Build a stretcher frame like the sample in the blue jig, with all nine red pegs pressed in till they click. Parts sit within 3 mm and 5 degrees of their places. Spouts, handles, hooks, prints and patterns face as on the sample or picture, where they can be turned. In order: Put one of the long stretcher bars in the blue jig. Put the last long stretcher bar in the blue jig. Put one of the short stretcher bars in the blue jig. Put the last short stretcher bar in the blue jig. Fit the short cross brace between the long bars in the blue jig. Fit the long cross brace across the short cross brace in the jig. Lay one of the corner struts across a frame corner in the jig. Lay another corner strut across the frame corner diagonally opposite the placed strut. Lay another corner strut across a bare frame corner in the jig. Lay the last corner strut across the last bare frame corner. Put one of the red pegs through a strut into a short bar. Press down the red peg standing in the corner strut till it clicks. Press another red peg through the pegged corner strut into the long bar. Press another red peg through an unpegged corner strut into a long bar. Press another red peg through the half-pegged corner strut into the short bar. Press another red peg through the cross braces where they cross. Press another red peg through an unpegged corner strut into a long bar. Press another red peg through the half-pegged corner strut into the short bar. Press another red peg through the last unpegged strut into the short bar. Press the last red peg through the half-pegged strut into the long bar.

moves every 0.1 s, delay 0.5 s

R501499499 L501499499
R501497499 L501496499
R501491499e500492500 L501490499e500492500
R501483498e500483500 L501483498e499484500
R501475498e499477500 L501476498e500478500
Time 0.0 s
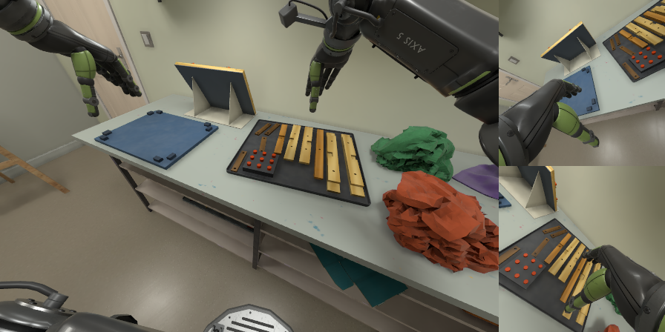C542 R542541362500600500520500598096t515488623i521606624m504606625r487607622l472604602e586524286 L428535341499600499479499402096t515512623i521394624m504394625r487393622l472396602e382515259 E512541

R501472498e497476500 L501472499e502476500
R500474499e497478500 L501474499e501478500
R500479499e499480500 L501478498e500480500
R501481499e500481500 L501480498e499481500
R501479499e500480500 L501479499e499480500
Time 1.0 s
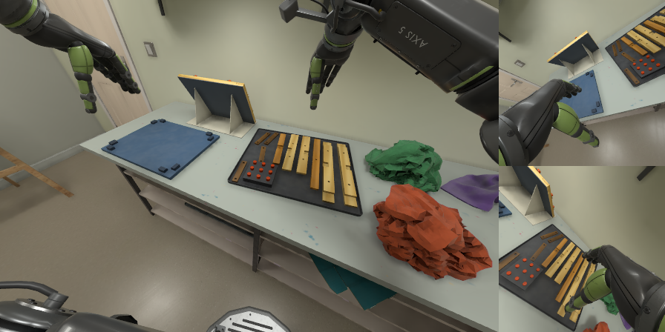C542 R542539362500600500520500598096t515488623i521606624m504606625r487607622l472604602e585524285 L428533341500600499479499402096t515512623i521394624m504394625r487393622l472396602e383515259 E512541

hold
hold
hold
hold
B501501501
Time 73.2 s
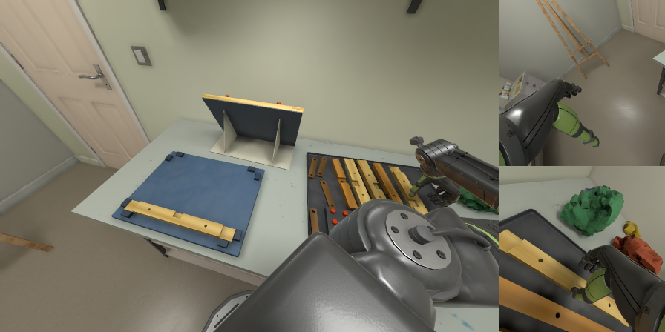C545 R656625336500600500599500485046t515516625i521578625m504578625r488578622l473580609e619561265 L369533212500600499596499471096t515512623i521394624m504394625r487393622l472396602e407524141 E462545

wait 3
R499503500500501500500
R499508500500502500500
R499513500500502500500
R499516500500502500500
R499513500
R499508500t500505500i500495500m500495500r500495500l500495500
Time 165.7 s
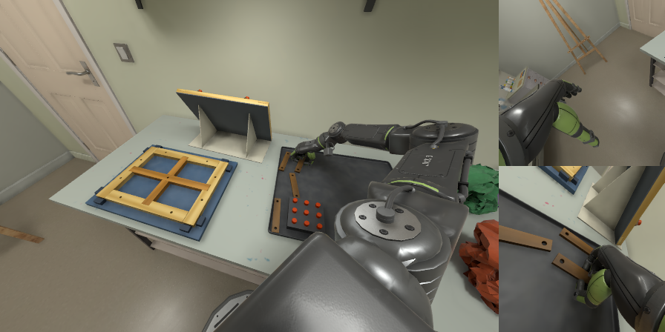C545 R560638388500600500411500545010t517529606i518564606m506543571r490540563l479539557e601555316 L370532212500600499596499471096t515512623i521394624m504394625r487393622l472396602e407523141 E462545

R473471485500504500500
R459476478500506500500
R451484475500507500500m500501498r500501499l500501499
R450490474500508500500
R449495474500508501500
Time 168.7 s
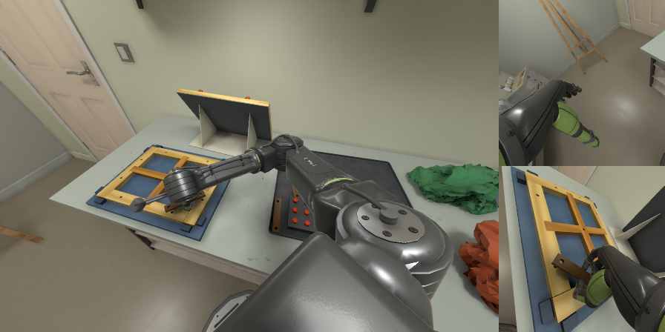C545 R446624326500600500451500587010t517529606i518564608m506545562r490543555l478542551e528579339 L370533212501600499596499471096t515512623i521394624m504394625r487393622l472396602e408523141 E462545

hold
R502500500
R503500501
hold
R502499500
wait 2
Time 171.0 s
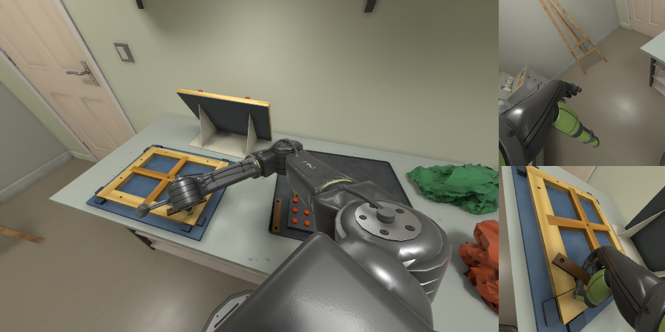C545 R447629326500600500452500587011t518529607i518564607m506545562r490543555l478542551e529582338 L370533212501600499596499471096t515512623i521394624m504394625r487393622l472396602e408523141 E462545

hold
R501501500t499502499i500497499
Rt500500499i500499500
Rt500498500i500502500
R501500500t500495500i500504500
R501499500t499494501i499506500m500499503r500499502l500499501
R501497500t499494501i499506500m500499506r500496504l501498505
R501492500t498495501i499503500r500499505l500499503
R503486500t497490500i499506500m500500506r500499503l501498505
R511479505500498501500t497484507i498515511m500500506r500500506l501499504
R521476512500497500500t498485513i498515513m500499505e524483509
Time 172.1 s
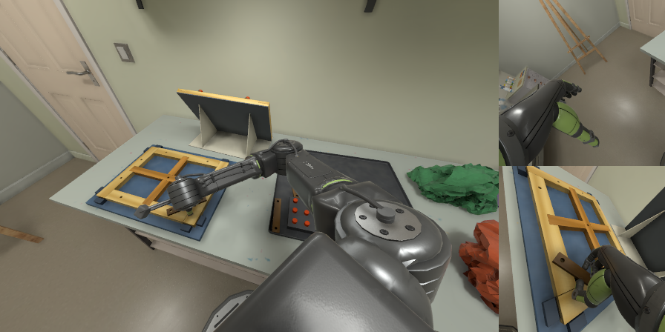C545 R447630326500600500451500587013t518527606i518566607m506545562r490543555l478542551e529582338 L370533212501600499596499471096t515512623i521394624m504394625r487393622l472396602e408523141 E462545

R534479520500494500500t499490512r500500504e542481509
R543485525500492500500i500503504r500500502l500500502e557483505
R549492528500492500500t498500502e566484499
R551496528499492500500t500501501e568483492
R550498528499491500500e568482486
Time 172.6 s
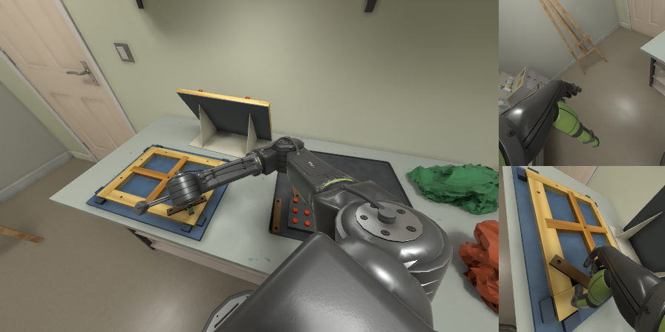C545 R448624326500600500450500587029t516516608i516577611m506544571r490541561l478539557e531580339 L370533212501600499596499471096t515512623i521394624m504394625r487393622l472396602e408523141 E462545

R550499528500491500500t501500500e564481480
R550499528500491500500
R550499529500491500500
R550500529500492500500
R550500529500492500500
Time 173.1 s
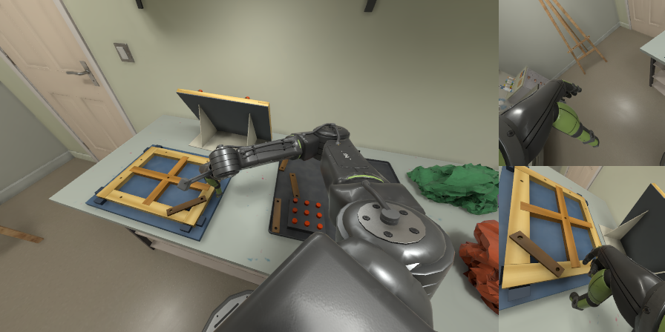C545 R470618339500600500439500580044t514506620i515587621m506543574r490540566l478539560e560570340 L370533212501600499596499471096t515512623i521394624m504394625r487393622l472396602e408523141 E462545

R549499528500491500500
R549499528500491499500
R550500528500491499500
R549500529500491500500
R549500528500491500500
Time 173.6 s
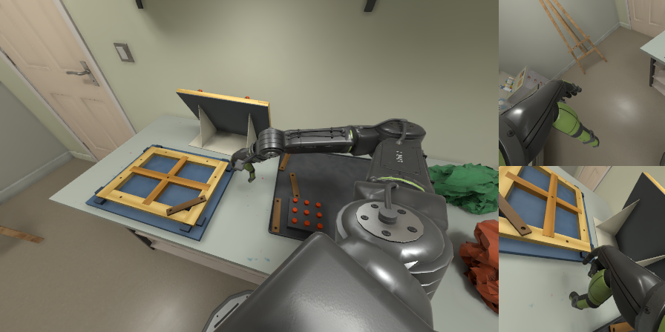C545 R496618354500600500427500569043t515507620i515587621m506543574r490540566l478539560e590560327 L370532212501600500596499471096t515512623i521394624m504394625r487393622l472396602e408523141 E462545

R548502527500491499500
R545506525500491499500
R539510523500492500500
R531511518500494500500
R524511513500495500500
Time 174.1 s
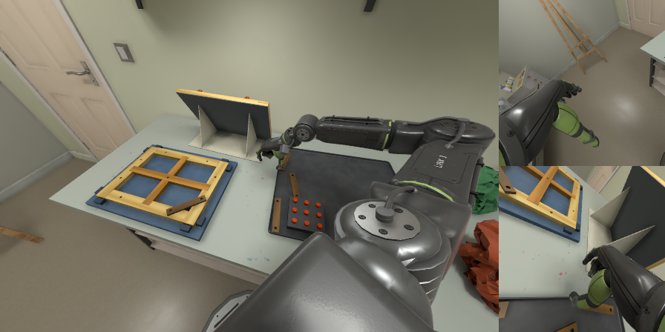C545 R522618370500600500417500556043t515507620i515587621m506543574r490540566l478539560e603552314 L370532212501600500596499471096t515512623i521394624m504394625r487393622l472396602e407523141 E462545

R516509510500496500500
R511507507500497499500
R507504504
R504502502
hold
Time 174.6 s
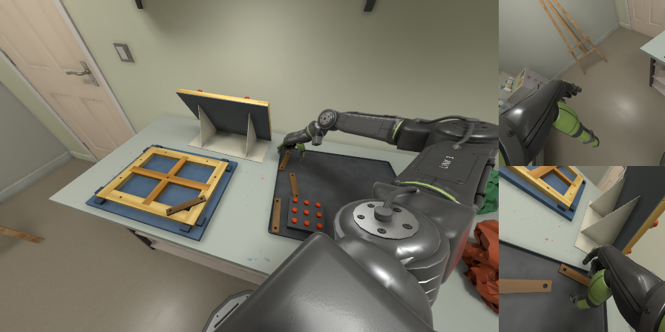C545 R545621383500600500410500544043t515507620i515587621m506543574r490540566l478539560e604552312 L370532212500600499596499471096t515512623i521394624m504394625r487393622l472396602e407523141 E462545

hold
hold
hold
hold
R498499500
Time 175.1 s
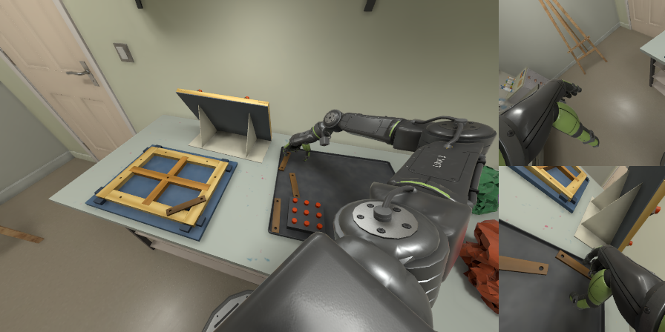C545 R551625386500600500409500541043t515507620i515587621m506543574r490540566l478539560e603553314 L370532212500600499596499471096t515512623i521394624m504394625r487393622l472396602e407523141 E462545

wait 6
R500504500
R500509499
R499514499
R499516500
R500513500
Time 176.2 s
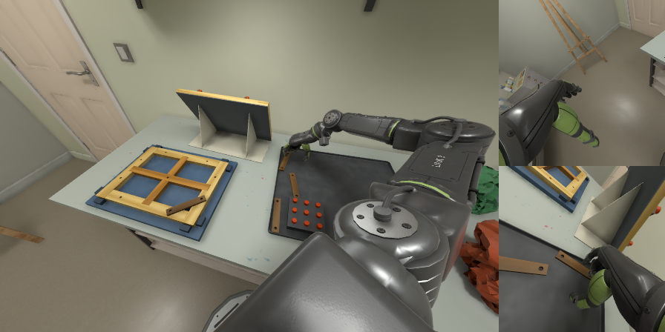C545 R551625386500600500409500541043t515507620i515587621m506543574r490540566l478539560e602553314 L370532212500600499596499471096t515512623i521394624m504394625r487393622l472396602e407523141 E462545

R501508500
R506505499
R512505498499499499500
R518504497
R521504496i500496500
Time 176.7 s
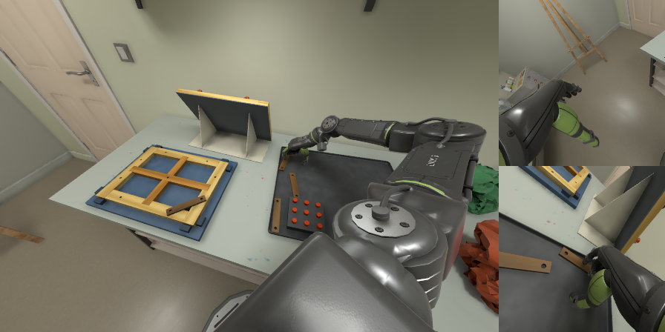C545 R551631386500600500409500541043t515507620i515587621m506543574r490540566l478539560e601554316 L370532212500600499596499471096t515512623i521394624m504394625r487393622l472396602e407523141 E462545

R521504497
R517503497i501494501
R510500498i501494501
R504496499t500502497i500492494
R495493503t501510489i501487487
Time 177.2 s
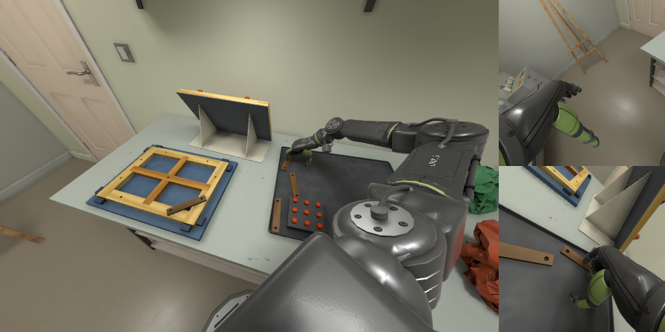C545 R555632386499600500408499540045t515507620i515591621m506543574r490540566l478539560e602554315 L370533212501600500596499471096t515512623i521394624m504394625r487393622l472396602e408523141 E462545

R486490507t501512487i501490488
R480492509t501510490i501491493
R479494509t501508495i500499498
R483497507t500500499i501496499
R489498505t500499500i501494499m500500499r500500499l501500499
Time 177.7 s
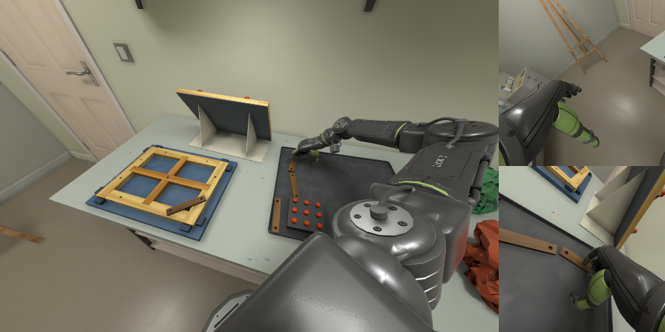C545 R561631385500600500408500540039t515508619i515582618m506543574r490540566l478539560e604552313 L370532212500600499596499471096t515512623i521394624m504394625r487393622l472396602e407523141 E462545

R494499503t500501500i500497500m500500501r500499500l501500500
Rt500501499r500499500
Rt500505498i500498499m500500499r500500499l500500499
Rt501502500i500501500m500501500r500501500l500500501
Rl500500501
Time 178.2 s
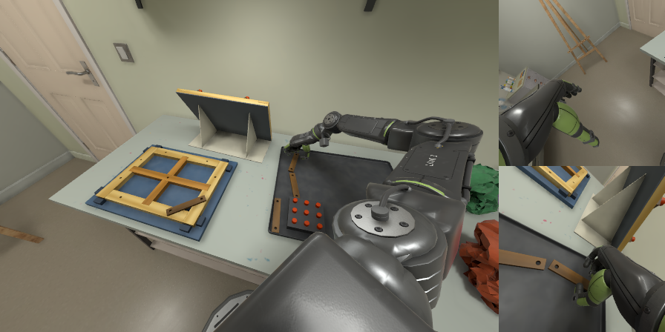C545 R552628389500600499408500540022t516521607i517572608m506543574r490540566l478539560e601554316 L370532212500600499596499471096t515512623i521394624m504394625r487393622l472396602e407523141 E462545

Rm500500501r500500501l500500501
hold
hold
R501504499
R501510499
R502517499500499500500
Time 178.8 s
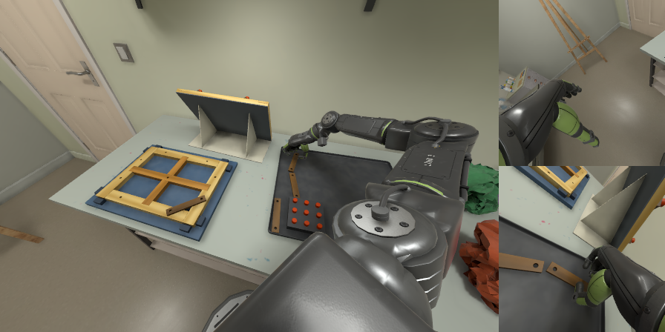C545 R551628389500600500408500540018t517523607i517570607m506544574r490541566l479539560e600555317 L370532212500600499596499471096t515512623i521394624m504394625r487393622l472396602e407523141 E462545

R502520499
R501517500500499500500
R500510500t500505500i500495500
R499504500
hold
R500502499i500496501
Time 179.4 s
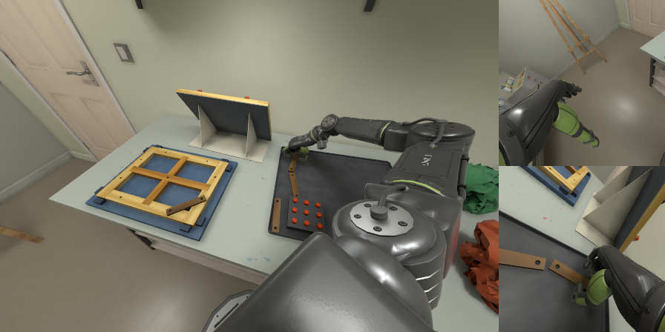C545 R552632389500600499408500540018t517523607i517570607m506543574r490540566l479539560e599556318 L370532212500600499596499471096t515512623i521394624m504394625r487393622l472396602e407523141 E462545

Ri500496501
Rt500499500i500500501
Rt500500499i500499500m500500499r500500499l500500499
Rt500503498i500497498m500500497r500500497l500500497
Rt501504498l501500497
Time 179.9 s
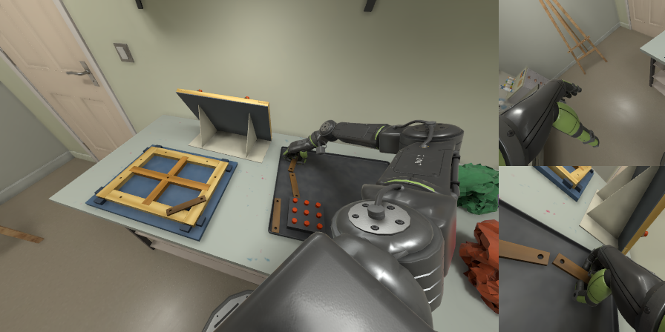C545 R552637389500600500408500539012t517528607i517566607m506543574r490540566l479539560e598557319 L370532212500600499596499471096t515512623i521394624m504394625r487393622l472396602e407523141 E462545

R500501500t501505499i501495499m500500497r500500497
Rm500500497r500500497l501501497
R500500500t500504499m500500497
R500495499i501494499m500500497r500500497l500500498
R499488499t500505498m500500497r500500497l500500498
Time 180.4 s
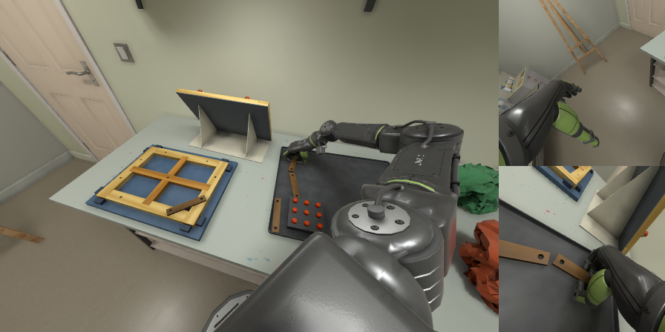C545 R552637389500600500408500539010t517528606i518564607m506543572r490540564l478539558e598557319 L370532212500600499596499471096t515512623i521394624m504394625r487393622l472396602e407523141 E462545

R494478498
R487471494m500500497r500501497l500501498
R473473487500501500500
R459479481500502500500
R451484478500502500500i501494497m500501498r499501499l500501499
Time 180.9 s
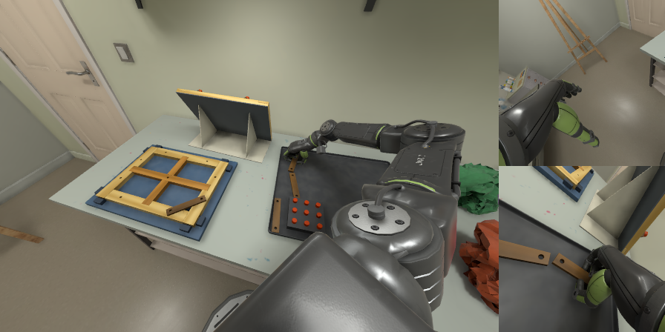C545 R552636389500600499408500539010t518529606i518564608m506543568r490540560l479540555e598557319 L370532212500600499596499471096t515512623i521394624m504394625r487393622l472396602e407523141 E462545

R449487478500502500500
R448492477500502500500
R448496478500503501500t500504498m500501499r500502499l500500499
R448499479500503501500
R447500479e480508519 Le500500500
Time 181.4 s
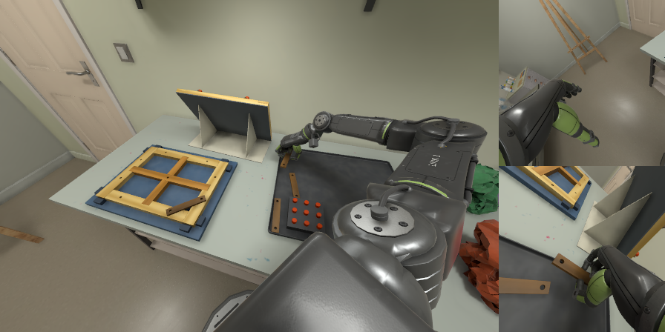C545 R539624383500600500408500540010t518529607i518564608m506544564r490541557l479541552e601554316 L370532212500600499596499471096t515512623i521394624m504394625r487393622l472396602e407523141 E462545

R447499480500502500500
R447498481500503500500
R447501481500503500500
R446500484500503501500
R446499485500503501500
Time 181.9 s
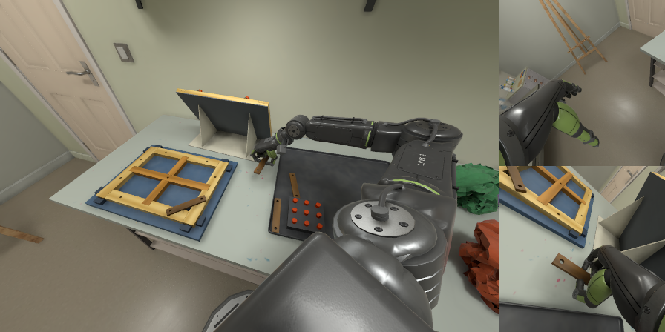C545 R511622371500600500410500544010t518529607i518564608m506545562r490543556l478542551e597557321 L370532212500600499596499471096t515512623i521394624m504394625r487393622l472396602e407523141 E462545

R446499487500503500500
R445499488500503500500e450508519
R445500490500503500500
R445499492500503500500
R445499494
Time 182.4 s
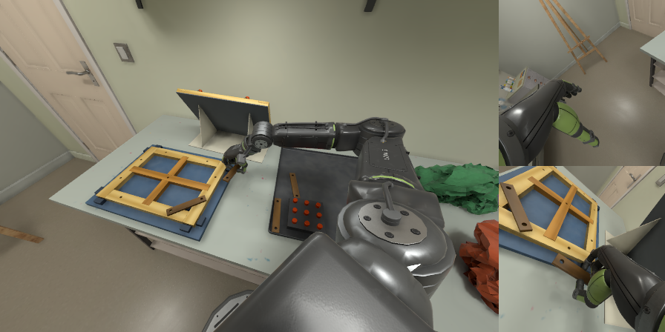C545 R483621361500600500412500548010t518529607i518564608m506545562r490543556l478541551e581563333 L370533212500600499596499471096t515512623i521394624m504394625r487393622l472396602e408523141 E462545

R445499496501502501500
R446500498501503501500
R446499500500503501500
R446498501500503501500e443498492
R449498502501503500500
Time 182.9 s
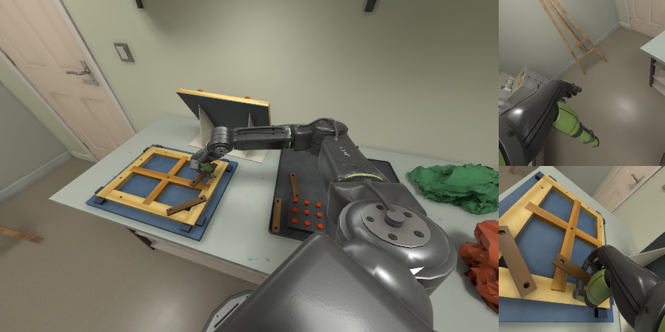C545 R453621355501600499415501552010t518529607i518564608m506545562r490543556l478541551e554568342 L370533212501600499596499471096t515512623i521394624m504394625r487393622l472396602e408523141 E462545

R455499502501502500500
R464499503500502501500
R473499503
R481499503501501501500
R487499501
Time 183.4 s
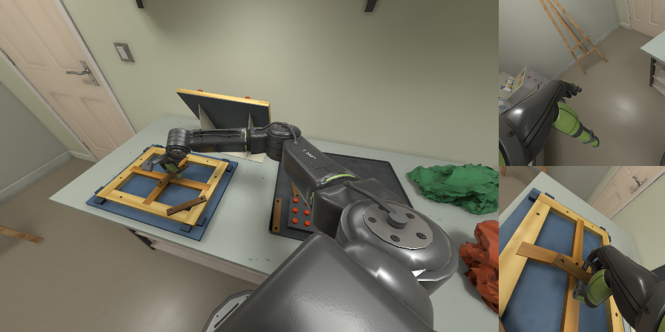C545 R424621355500600499417501556010t518529607i518564608m506545562r490543556l478541551e524570341 L370533212501600499596499471096t515512623i521394624m504394625r487393622l472396602e408523141 E462545

R492498501
R495499501
R498499501500501500500
hold
hold
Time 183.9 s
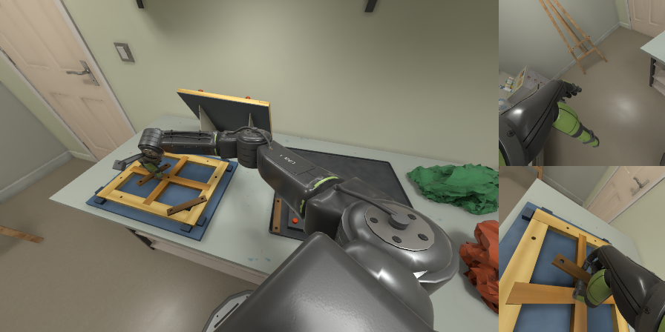C545 R407622356500600499419501559010t518529607i518564608m506545562r490543556l478541551e505570334 L370533212501600499596499471096t515512623i521394624m504394625r487393622l472396602e408523141 E462545

hold
hold
R502499499
R503499499
R504499500
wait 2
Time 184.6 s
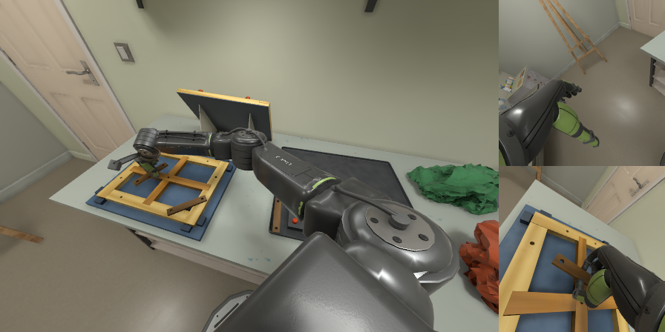C545 R405622356500600500419500559010t518529607i518564608m506545562r490543556l478541551e501570332 L370533212501600499596499471096t515512623i521394624m504394625r487393622l472396602e408523141 E462545

hold
B501502498
B505508493
B510517485
B516527477
B522535469
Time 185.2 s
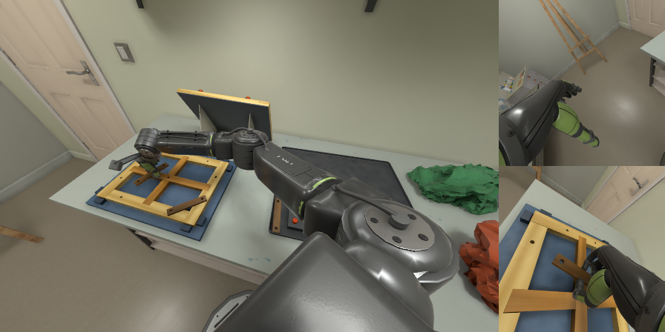C545 R406622356500600500419500559010t518529607i518564608m506545562r490543556l478541551e502570332 L370533212501600499596499471096t515512623i521394624m504394625r487393622l472396602e408523141 E462545

B527542463
B531548458
B534553454
B536555451
B536556450
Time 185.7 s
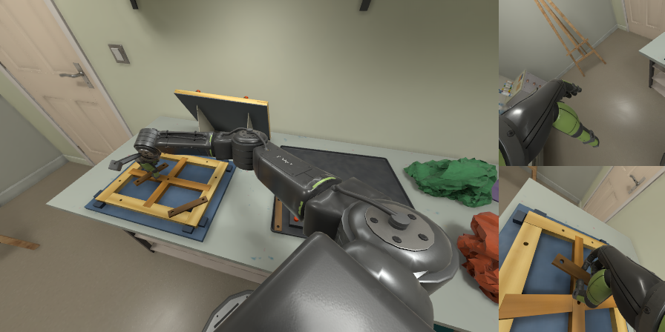C545 R405621356500600500419500559010t518529607i518564608m506545562r490543556l478541551e500570332 L370532212500600499596500471096t515512623i521394624m504394625r487393622l472396602e406523140 E462545

B536555450
B534553452
B531549456
B528543461
B524537467
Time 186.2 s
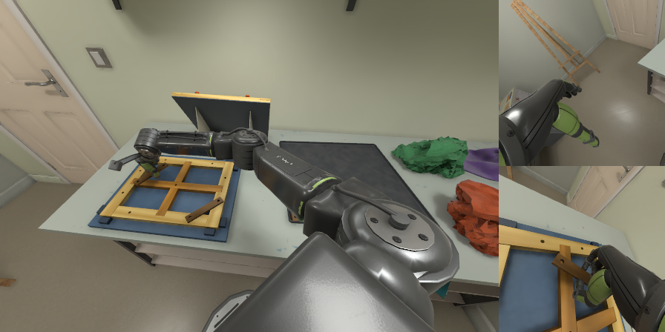C545 R405622356500600500419500559010t518529607i518564608m506545562r490543556l478541551e502570332 L370533212501600500596499471096t515512623i521394624m504394625r487393622l472396602e408523141 E462545

B518529474
B512521482
B507511490
hold
Rt500503499i501493496
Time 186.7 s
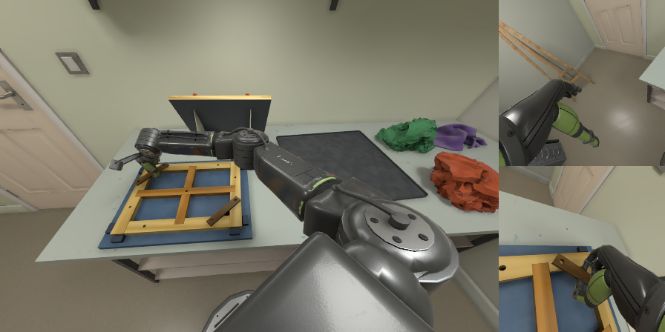C545 R406622357500600500419501559010t518529607i518564608m506545562r490543556l478541551e503570333 L370533212501600499596499471096t515512623i521394624m504394625r487393622l472396602e410523141 E462545

hold
hold
hold
hold
hold
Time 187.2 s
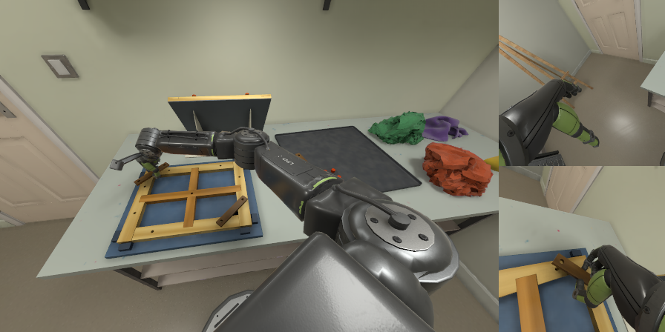C545 R407622356500600500419500559010t518529607i518564608m506545562r490543556l478541551e504570333 L371533212501600499596499471096t515512623i521394624m504394625r487393622l472396602e410523141 E462545

hold
hold
hold
hold
hold
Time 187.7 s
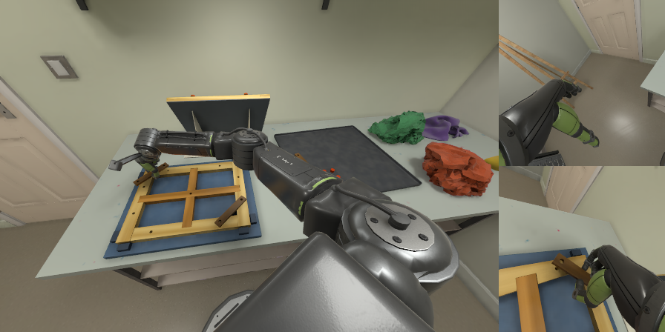C545 R406622356500600500419501559011t518529607i518563607m506545562r490543556l478541551e502570332 L370533212501600499596499471096t515512623i521394624m504394625r487393622l472396602e408523141 E462545

hold
hold
R502504501500499500500
R503510502500498500500
R503513502500498500500
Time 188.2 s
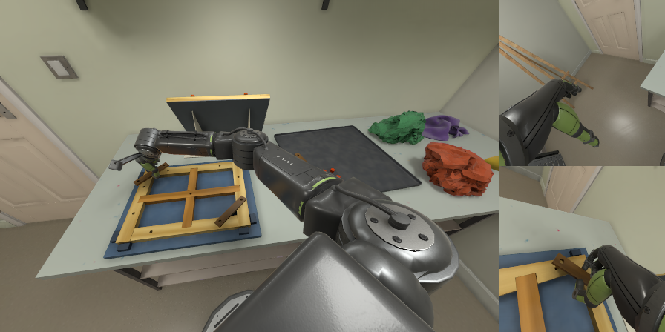C545 R406622356500600500419500559011t518529607i518563607m506545562r490543556l478541551e502570332 L370533212501600499596499471096t515512623i521394624m504394625r487393622l472396602e408523141 E462545

R503511501
R502508500501499501500
R501505500
R501504500500500500500
R501503500
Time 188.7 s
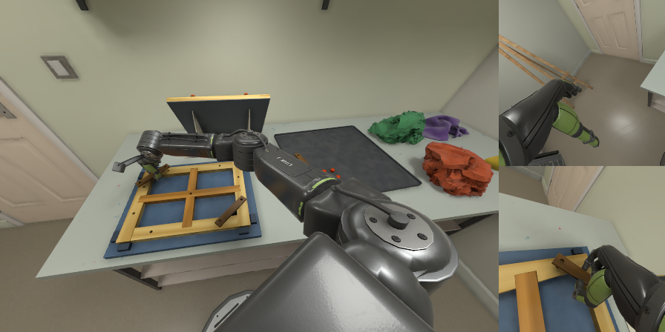C545 R406625357501600500418501558011t518529607i518563607m506545562r490543556l478541551e502571332 L370533212501600499596499471096t515512623i521394624m504394625r487393622l472396602e408523141 E462545

hold
hold
hold
hold
hold
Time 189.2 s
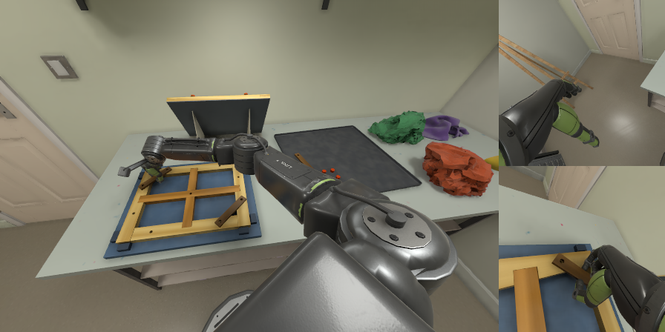C545 R406629357500600500418500557011t518529607i518563607m506545562r490543556l478541551e502573331 L370533212501600499596499471096t515512623i521394624m504394625r487393622l472396602e408523141 E462545

R502501500t500502500i501497499
Rt501500500i500499500
Rt500498500i500502500
R501500499t499496500i499504500
Rt499494500i499507500m500499503r500499502l500499501
R501498500t499495499i499507501m500499506r500496504l501497503
R502493500t499498499i499507501r500499505l501498505
R503487501m500500506r500499503
R510482502500504500500t500501500i500501501m500500506r500501505
R521482504500508500500i500498500l500501503
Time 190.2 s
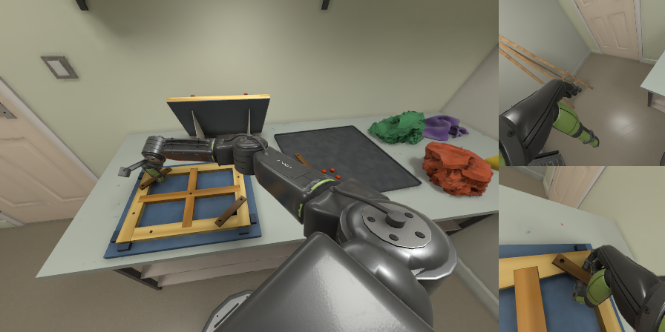C545 R406629357500600500418500557015t518526607i518565606m506545562r490543556l478541551e502574331 L370533212501600499596499471096t515512623i521394624m504394625r487393622l472396602e408523141 E462545

R535489506500513501500m500499503
R546497508500517500500r500500502l500500502e537498516
R551501509500519500500m500500501l500500501e538499514
R550500509500519500500r500499501e537500511
R550500509500519500500r500499501l501500501e536501508
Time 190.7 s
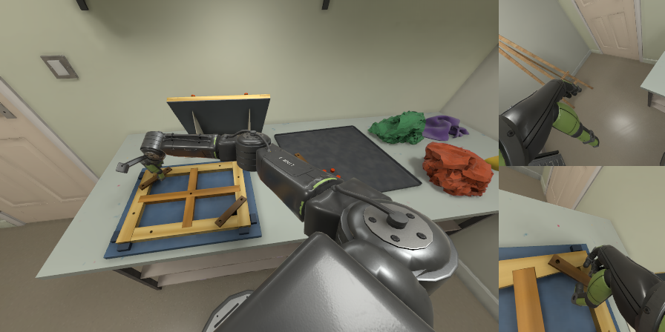C545 R409624358500600500420500560021t517523606i517573608m506544572r490541562l478539556e504572333 L370533212501600499596499471096t515512623i521394624m504394625r487393622l472396602e409523141 E462545

R551500509499519499500e535500506
R551499509499519499500e534498505
R551500509500519499500
R550499509500519500500
R550499509500519500500
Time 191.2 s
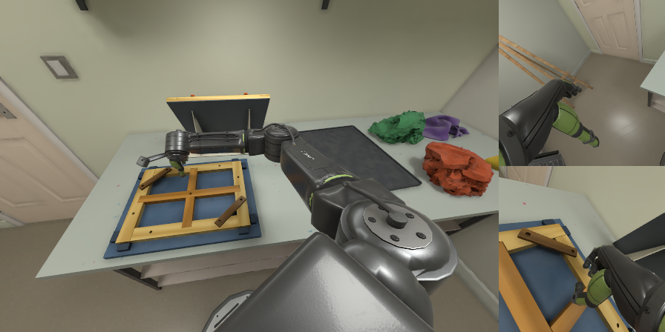C545 R433623362499600501443499582019t517523606i517571607m506544574r490541565l478540558e523571340 L370533212501600499596499471096t515512623i521394624m504394625r487393622l472396602e408523141 E462545

R551499509500519500500
R550499509499519500500
R550500509499519499500e531496496
R550499509500519499500e531494495
R550499509500519499500e531494494
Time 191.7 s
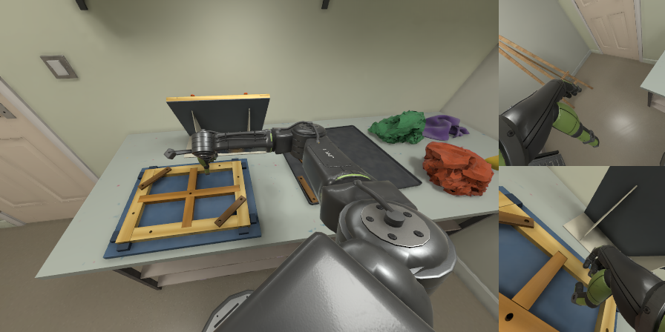C545 R459622367500600500475499597019t517523606i517571607m506544574r490540566l479540559e542571342 L370532212501600499596499471096t515512623i521394624m504394625r487393622l472396602e408523141 E462545

R550500509500519500500e529494493
R550499509500519500500
R550499509500519500500
R550499509500518500500
R550500509500518499500
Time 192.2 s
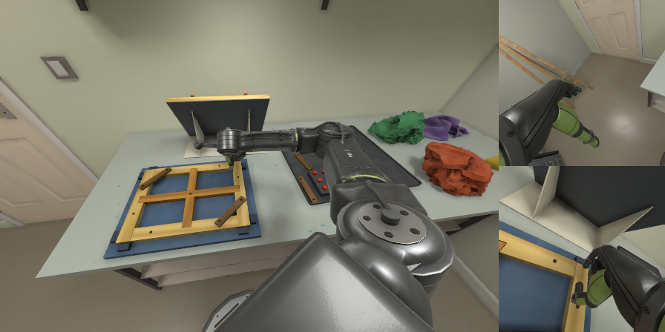C545 R486623372500600500510500599019t517523606i517571607m506544574r490540566l479540559e559570340 L370533212501600499596499471096t515512623i521394624m504394625r487393622l472396602e408523141 E462545

R550499509500519499500
R549499509499519500500
R549499510500519500500
R549500509500519500500
R550503509500519499500
